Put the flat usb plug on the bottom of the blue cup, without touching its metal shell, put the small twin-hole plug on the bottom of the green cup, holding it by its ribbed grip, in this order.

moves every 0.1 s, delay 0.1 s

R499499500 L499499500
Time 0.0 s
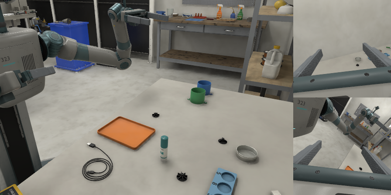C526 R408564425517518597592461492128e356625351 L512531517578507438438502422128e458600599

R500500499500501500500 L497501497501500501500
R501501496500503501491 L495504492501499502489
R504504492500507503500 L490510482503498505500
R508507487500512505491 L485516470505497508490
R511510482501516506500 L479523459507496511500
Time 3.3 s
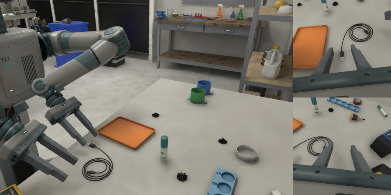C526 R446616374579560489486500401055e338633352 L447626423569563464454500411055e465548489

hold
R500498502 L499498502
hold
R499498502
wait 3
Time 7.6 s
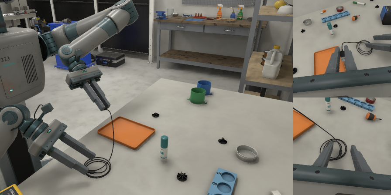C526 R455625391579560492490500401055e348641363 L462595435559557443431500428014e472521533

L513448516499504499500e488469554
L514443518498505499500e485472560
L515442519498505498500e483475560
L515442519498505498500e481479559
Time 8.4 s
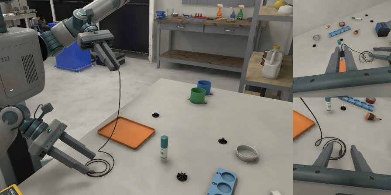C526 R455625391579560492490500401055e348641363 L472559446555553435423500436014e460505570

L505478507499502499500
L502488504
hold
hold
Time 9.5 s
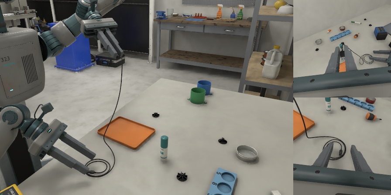C526 R455625391579560492490500401055e348641363 L474552448554552433422500438014e457504575

R500501501500501500491
R502503501500502500463
R504507501500503500500
R505509501500503500500
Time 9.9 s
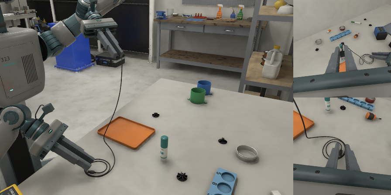C526 R456626391579560490488500401018e349642364 L474552448554552433422500438014e457504574

R504511501
R503511501500502500500
R502509500
R501506500
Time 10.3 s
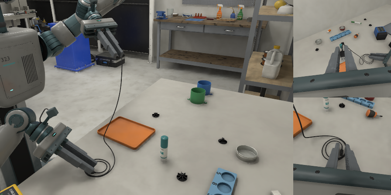C526 R457630391579560488485500401018e349644366 L474552448554552433422500438014e457504574

R500503500
hold
hold
R499499500499500499482
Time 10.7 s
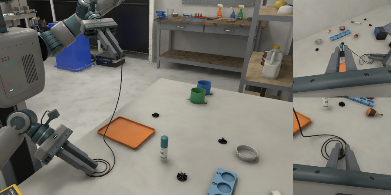C526 R457631391579560488485500401018e348645367 L474552448554552433422500438014e457504574

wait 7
R499499500
hold
hold
R499495500 L500498502
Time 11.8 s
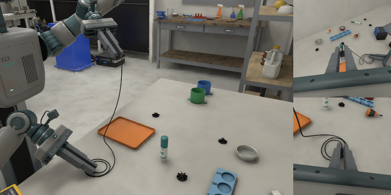C526 R457631391579560488485500401010e347645367 L474552448554552433422500438014e458504574

R499490500500499500500 L500496503
R498478498500498499500 L501495505
R497467497500496499500 L502493506499501500500
R496453494500493497500 L503491507499502499500
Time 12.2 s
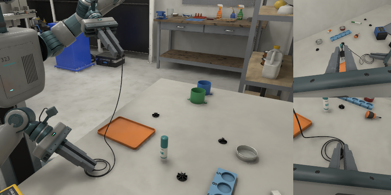C526 R457625390580559489487500401010e350642364 L474551449553551433422500438014e457504576

R495443493500491496500 L505488509
R494436491500489495500 L506486512499502499500
R494432491500489495500e514464472 L506484514
R494431492500489496500e516462473 L508482517499502499500
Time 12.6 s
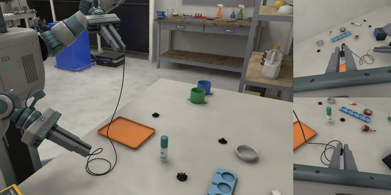C526 R455605387583555499499500400010e354631354 L476547453552550431420500440014e455506583

R495431494500489496500e519460477 L509481518499503499500
R495431495500490496500 L510479519
R496431496500491496500 L510478520499503500500
R496431498500493496500 L509478520499503500500e489507524
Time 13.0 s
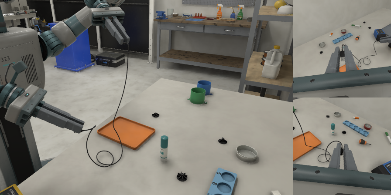C526 R454584385585552508510500400010e359620348 L480541458551549429419500442014e453508589

R497431499501494497500 L509479519499503499500e490507522
R497431501501494497500e522446484 L509480518499503499500e492507520
R498430502501495498500e516440483 L508482516499502499500e494507516
R498431503500496498500e515438486 L507484514499502499500
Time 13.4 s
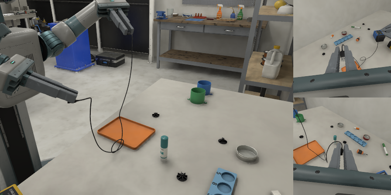C526 R453557385586549516518500402010e369597341 L483533465548548427416500445014e449511599

R499432504500497498500e511436488 L505486512499502499500
R499437504500497498500e509442492 L504489510
R499445504 L503491508
R499459504 L502493506
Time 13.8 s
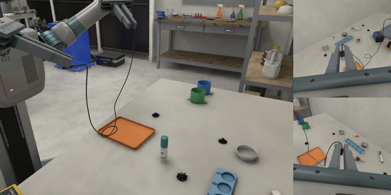C526 R453535386586548519521500402010e373576337 L485529469547547425415500447014e447512603

R499472503e505476500 L501495504500501500500
R499485502e499487498
R499493501500500499500 L499498501
hold
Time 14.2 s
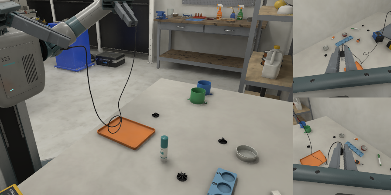C526 R453528387586547519522500402010e374569337 L486528470546547425415500448014e447513603

hold
R499499500
hold
hold
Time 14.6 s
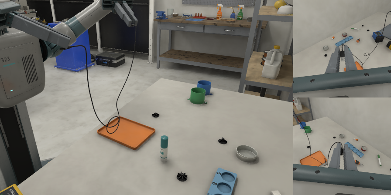C526 R453528387586547519522500402010e374569337 L486528470546547425415500448014e447513603

hold
hold
hold
B500501500
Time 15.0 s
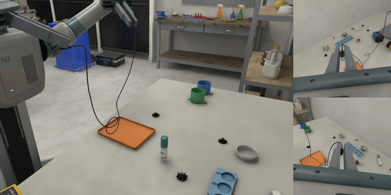C526 R453528387586547519522500402010e374569337 L486528470546547425415500448014e447513603

B500506500
B501514500
B502522500
B502529500
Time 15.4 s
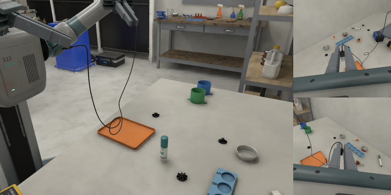C526 R454528389586546519522500402010e375569339 L487528472546547425415501447014e448513606

B502537501
B503544501
B504550500
B504555500
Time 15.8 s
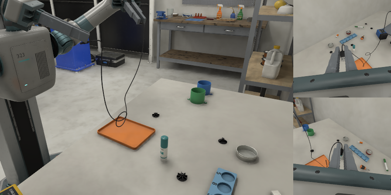C526 R462528404586547519522500402010e382569353 L495528488547547425415500447014e454513619

B504560501
B504564501
B505568500
B505572500
